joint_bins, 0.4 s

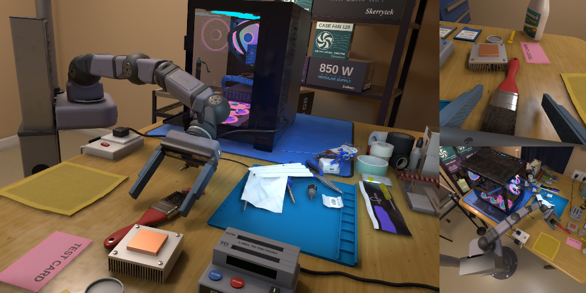R joints 62 75 33 -60 71 -81, 158 -674 27, -65 -53 -54, -64 77 0, 113. Torso joints 624. Camera 10 -1258 366, 40 85 -34, 91 -40 8

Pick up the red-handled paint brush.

128 133 122 128 128 127 225 128
